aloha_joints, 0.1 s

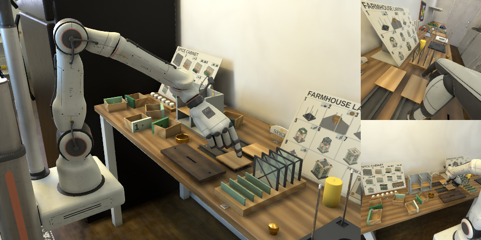R joints 13 -1 125 -63 46 108, 562 -215 72, 36 3 -93, 1 -100 -3, 84, tips 21 -5 176, 21 139 178, 9 62 105, -14 57 94, -30 56 85. Torso joints 363. Base. Camera -219 -1158 694, 48 78 -39, 85 -53 -2
[0.227, -0.014, 2.174, -1.103, 0.803, 1.877, 0.62, 0.021, -0.005, 0.176, 0.021, 0.139, 0.178, 0.009, 0.062, 0.105, -0.014, 0.057, 0.094, -0.030, 0.056, 0.085, 0.363, 0.000, 0.000, 0.000]

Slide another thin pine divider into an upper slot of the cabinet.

[0.293, 0.006, 2.160, -1.114, 0.755, 1.844, 0.62, 0.021, -0.005, 0.177, 0.021, 0.139, 0.178, 0.009, 0.062, 0.105, -0.014, 0.057, 0.094, -0.031, 0.056, 0.085, 0.363, 0.000, 0.000, 0.000]
